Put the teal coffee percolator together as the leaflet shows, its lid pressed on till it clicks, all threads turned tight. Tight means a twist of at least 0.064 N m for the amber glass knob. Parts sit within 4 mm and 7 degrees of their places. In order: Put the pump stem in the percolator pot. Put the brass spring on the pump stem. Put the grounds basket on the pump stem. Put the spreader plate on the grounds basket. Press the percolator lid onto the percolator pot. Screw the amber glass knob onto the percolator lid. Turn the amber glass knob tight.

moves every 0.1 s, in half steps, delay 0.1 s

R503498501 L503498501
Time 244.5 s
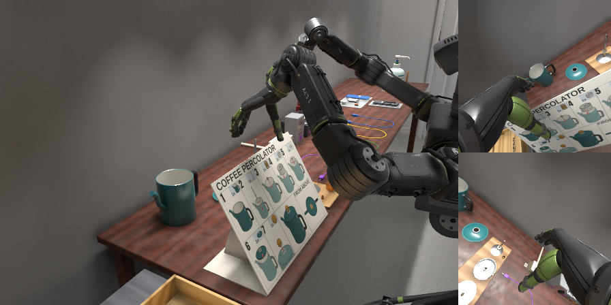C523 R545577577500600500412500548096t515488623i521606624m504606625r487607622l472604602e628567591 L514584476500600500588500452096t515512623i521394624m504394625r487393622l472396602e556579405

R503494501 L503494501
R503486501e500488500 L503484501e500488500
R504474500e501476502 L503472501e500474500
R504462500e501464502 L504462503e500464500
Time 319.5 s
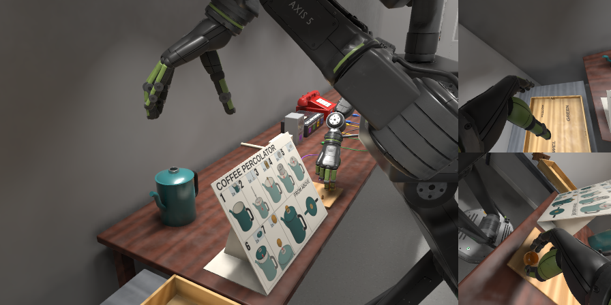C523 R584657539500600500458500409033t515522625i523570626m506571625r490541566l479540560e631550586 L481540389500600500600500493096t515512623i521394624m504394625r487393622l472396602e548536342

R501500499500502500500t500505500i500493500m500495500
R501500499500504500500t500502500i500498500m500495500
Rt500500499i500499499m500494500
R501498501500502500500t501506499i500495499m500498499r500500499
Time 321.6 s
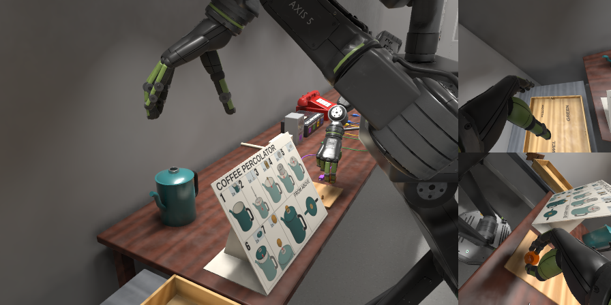C523 R584649540500600499454500411027t515524624i524565626m506566625r490542556l478542551e636544583 L481540389500600500600500493096t515512623i521394624m504394625r487393622l472396602e548536342

R446444536
R427430541
R414424537
R406422529500498500500
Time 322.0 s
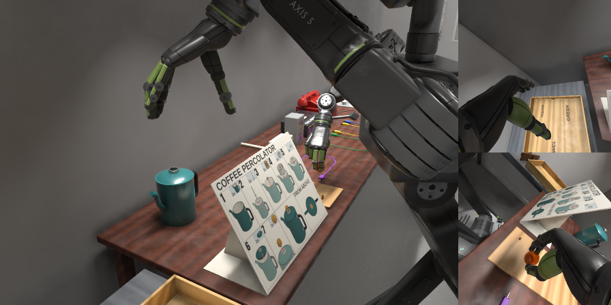C523 R570637548500600500454500411027t515524624i524565626m506566625r490542556l478542551e636544583 L481540389500600500600500493096t515512623i521394624m504394625r487393622l472396602e548536342

R401424522
R398428513500498500500
R395432502500498503500
R392436494500498503500
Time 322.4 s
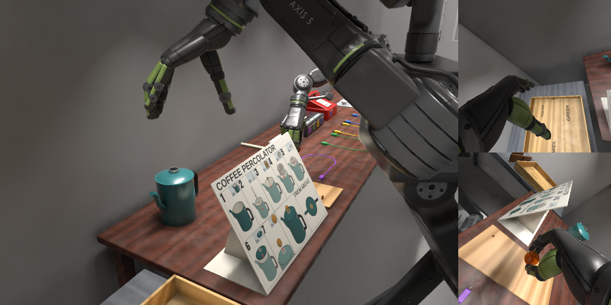C523 R548621552500600499456500410027t515524624i524565626m506566625r490542556l478542551e623549589 L481540389500600500600500493096t515512623i521394624m504394625r487393622l472396602e548536342

R391444486500498500500
R389448479500498500500
R389454471
R388460464501498501500
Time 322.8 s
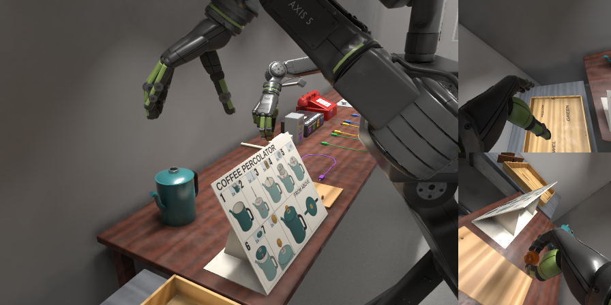C523 R524609549500600499457499410027t515524624i524565626m506566625r490542556l478542551e600558592 L480540389500600500600500493096t515512623i521394624m504394625r487393622l472396602e548536342

R389468457501496501500e379522484
R390474450
R391482445501498501500
R393490441500496503500
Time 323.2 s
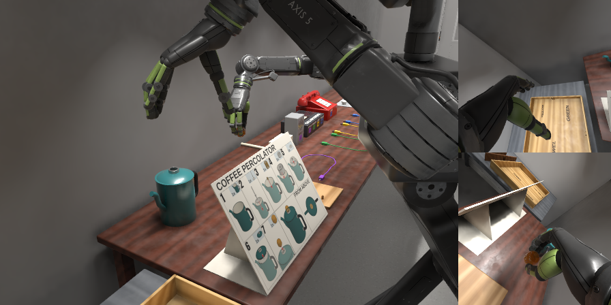C523 R499603539500600500459500409027t515524624i524565626m506566625r490542556l478542551e573562586 L480540389500600500600500493096t515512623i521394624m504394625r487393622l472396602e548536342

R394498440
R397506437501498501500e394502431
R398516433501496501500e400502420
R403522431e406508410
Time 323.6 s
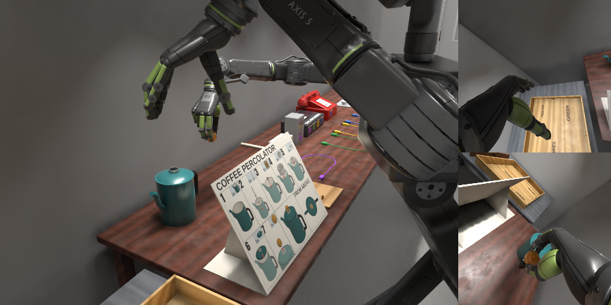C523 R475603526501600500461500408027t515524624i524565626m506566625r490542556l478542551e549563571 L480541389500600500600500493096t515512623i521394624m504394625r487393622l472396602e548536342

R408530431500498503500e416510403
R418536438e422508397
R435532452
R457526467500498503500
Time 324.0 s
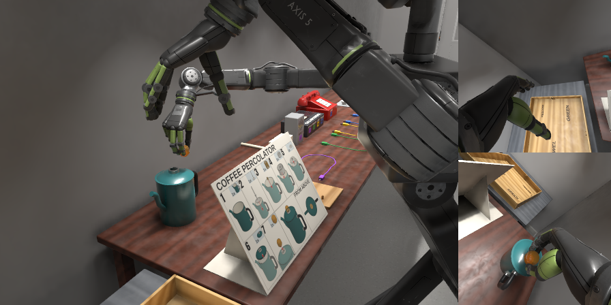C523 R455610511501600499463500407027t515524624i524565626m506566625r490542556l478542551e533565550 L480541388500600500600500493096t515512623i521394624m504394625r487393622l472396602e548536342

R481514488
R499504499
hold
hold
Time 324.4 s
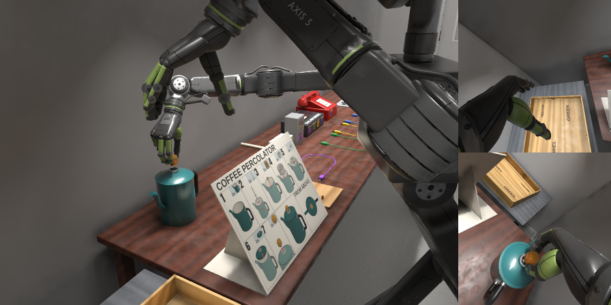C523 R451613508500600499463499407027t515524624i524565626m506566625r490542556l478542551e530565545 L481541388500600500600500493096t515512623i521394624m504394625r487393622l472396602e548536341

hold
hold
hold
hold
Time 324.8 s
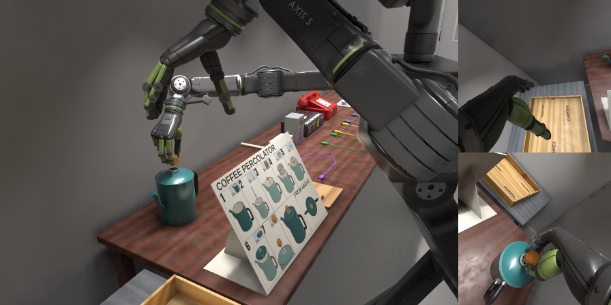C523 R451613508500600499463499407027t515524624i524565626m506566625r490542556l478542551e530565545 L480541388500600500600500493096t515512623i521394624m504394625r487393622l472396602e548536342

R506496503
hold
R504498501
hold
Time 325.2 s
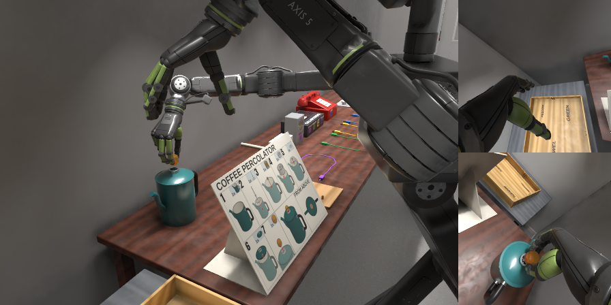C523 R451613509500600499463499407027t515524624i524565626m506566625r490542556l478542551e531565546 L481541388500600500600500493096t515512623i521394624m504394625r487393622l472396602e548536342

R504502499
R503510497
R503514497
R504514499
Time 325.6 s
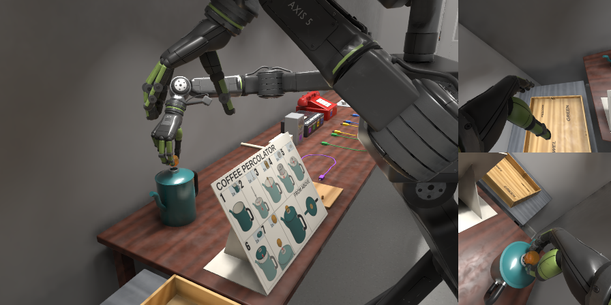C523 R451615508500600499463499407027t515524624i524565626m506566625r490542556l478542551e531566545 L481541388500600500600500493096t515512623i521394624m504394625r487393622l472396602e548536342

R503510500
R504508501
R501504501500514500500
R500504503500540500500t500515497r500501499
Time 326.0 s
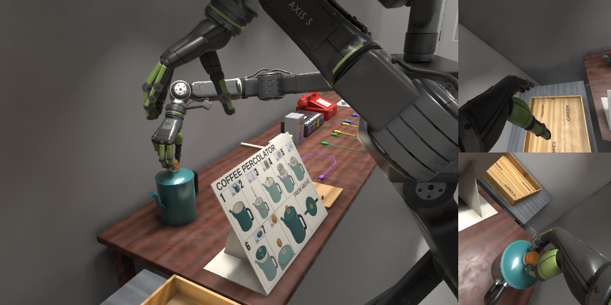C523 R451617508499600499462499407027t516524624i524565625m506566625r490542556l478542551e531568546 L481540388500600500600500493096t515512623i521394624m504394625r487393622l472396602e548536342

R500502503500560500500
R501502504500570500500e526486550
R501502504500574500500
R501502504499574501500
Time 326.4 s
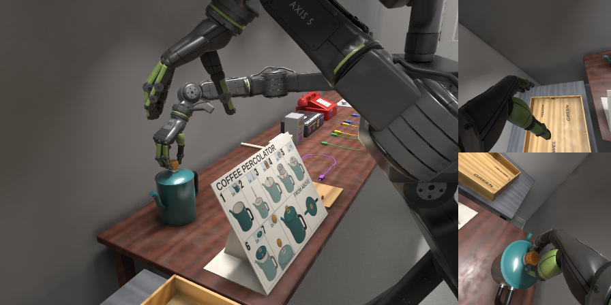C523 R451617508500600500426500433027t515524624i524565625m506566625r490543556l478542551e537565556 L481541388500600500600500493096t515512623i521394624m504394625r487393622l472396602e548536342

R503502503499574501500
R504502501500572500500
R504502501499576499500
R503502500499586499500
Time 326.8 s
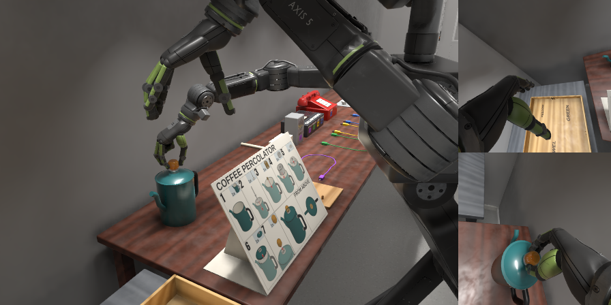C523 R451617508500600500402500481027t514524624i524565625m506567625r490543556l478542551e537561557 L480541388500600500600500493096t515512623i521394624m504394625r487393622l472396602e548536342

R501502499500598500500
R500502500500606500500
R500502503500612500500t503516496m500493497
R501502504500614500500e457506392
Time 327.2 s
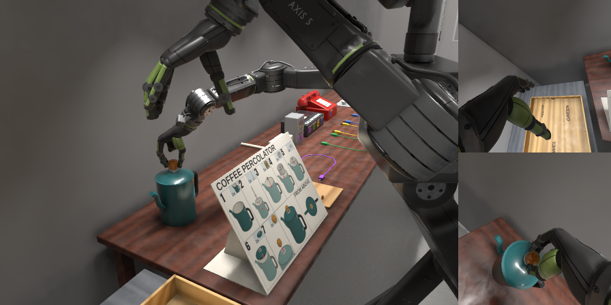C523 R450617508500600499415500553027t514524624i524564625m506567625r490543556l478542551e529562543 L481540388500600500600500493096t515512623i521394624m504394625r487393622l472396602e548536342

R504502504500612500500
R506502503501598499500
R507502501501574499500
R507502501500542500500t504516497
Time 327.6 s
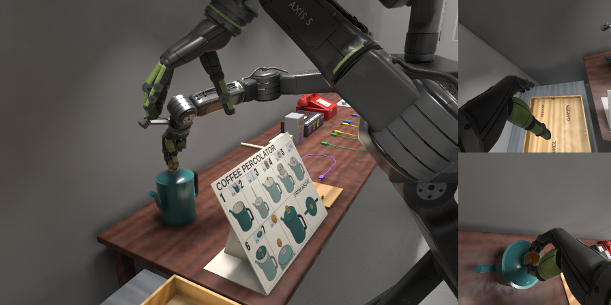C523 R450617509500600500476500597027t514524624i524564625m506567625r490543556l478542551e524563520 L480541388500600500600500493096t515512623i521394624m504394625r487393622l472396602e548536342

R507502501500514500500
hold
R504502501
hold
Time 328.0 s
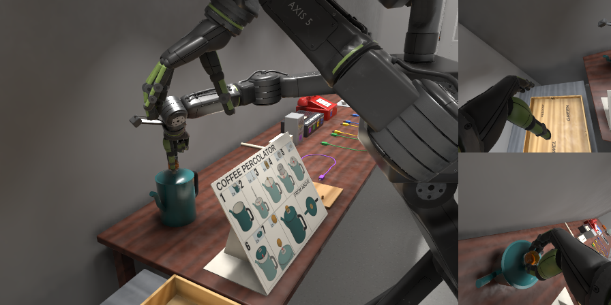C523 R450617509499600500487500599027t516524625i524565626m506567625r490543556l478542551e523563518 L481541388500600500600500493096t515512623i521394624m504394625r487393622l472396602e548536342

hold
R504500501
R504498501
R504496501
R504494501t501513497i499492498m499494498
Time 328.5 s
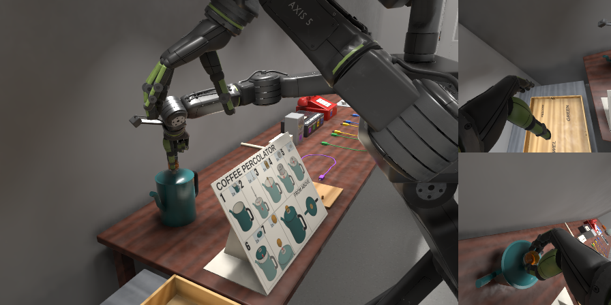C523 R450617509499600500487500599027t516524625i524565626m506567625r490543556l478542551e523563518 L480541388500600500600500493096t515512623i521394624m504394625r487393622l472396602e548536342

Rt500511498i499493499m500495499
hold
Ri499492498
hold
Rt500509498i499494498m500496498
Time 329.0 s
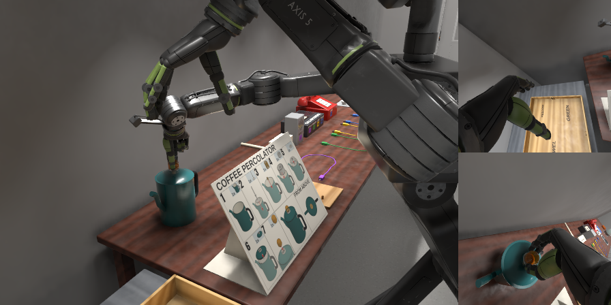C523 R450617509500600500487500599027t516524625i525565626m507567625r490543556l478542551e523563518 L480541388500600500600500493096t515512623i521394624m504394625r487393622l472396602e548536342

R504496501500502500500t500503500i499498500m500499500
Rt500499500i500502500m500501500
R504496501500504500500t500497500i500504500m500503500
R504496501500498500500t500495500i500505500m500505500
